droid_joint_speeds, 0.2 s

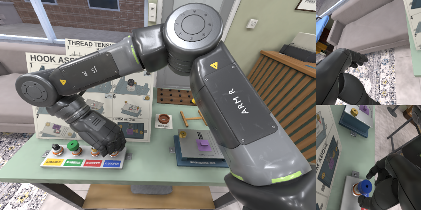R joints 132 2 -118 88 -38 102 26, 384 -35 70, 0 0 -100, -72 -69 0, 23, tips 14 20 124, 15 73 125, 7 43 73, -10 40 64, -22 39 59. L joints 132 68 -67 100 92 -109 32, 419 370 312, 0 0 -100, -100 0 0, 96, tips 15 12 123, 21 -106 124, 4 -106 125, -13 -107 122, -28 -104 102. Torso joints 184. Base. Head -29 32. Camera 153 -41 415, 65 -41 -64, -48 -87 8

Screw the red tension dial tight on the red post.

[0.03, 0.01, 0.02, -0.01, 0.02, 0.04, 0.00, 0.76, 0.005, -0.001, 0.000, 0.000, 0.000, 0.000, 0.000, 0.001, 0.005, 0.000, 0.000, 0.006, 0.000, 0.000, 0.000, 0.00, 0.00, 0.00, 0.00, 0.00, 0.00, 0.00, 0.00, 0.000, 0.000, 0.000, 0.000, 0.000, 0.000, 0.000, 0.000, 0.000, 0.000, 0.000, 0.000, 0.000, 0.000, 0.000, 0.000, 0.000, 0.000, 0.00, 0.00, 0.00]
